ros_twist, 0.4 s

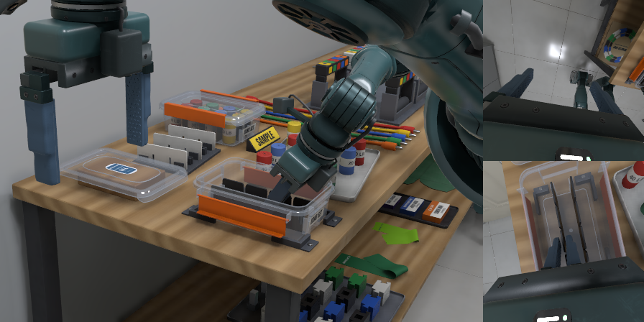R 409 -21 787, 51 1 -86, 1 -100 0, 12. L 397 380 1000, 0 0 -100, 0 -100 0, 110. Base. Camera 3 802 1213, 46 -81 -36, -86 -50 4

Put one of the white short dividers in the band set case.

right_twist: {linear: {x: 0.026, y: -0.012, z: 0.115}, angular: {x: 0.00, y: 0.00, z: 0.02}}
right_gripper: {position: 0.012}
left_twist: {linear: {x: 0.000, y: 0.000, z: 0.000}, angular: {x: 0.00, y: 0.00, z: 0.00}}
left_gripper: {position: 0.110}
cmd_vel: {linear: {x: 0.000, y: 0.000}, angular: {z: 0.000}}
